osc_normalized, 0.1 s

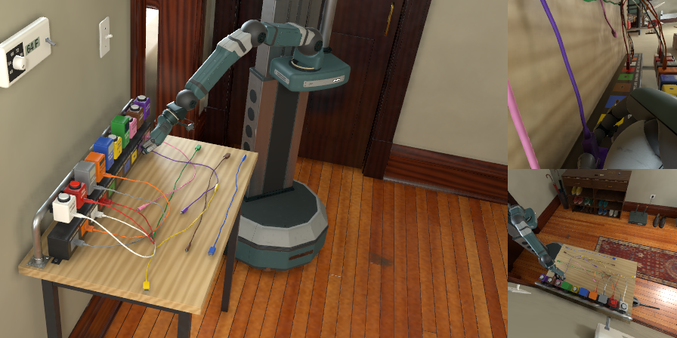R 222 -781 27, -38 -55 -74, 81 -59 3, 5, tips 19 32 107, 19 60 108, 6 45 63. Base. Camera 1969 -1477 1216, -69 47 -55, 49 86 11

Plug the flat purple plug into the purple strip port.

[0.000, 0.000, 0.000, 0.000, 0.000, 0.000, 1.00, -0.003, 0.011, -0.002, 0.001, -0.009, -0.006, 0.000, 0.000, 0.000, 0.000, 0.000, 0.000]
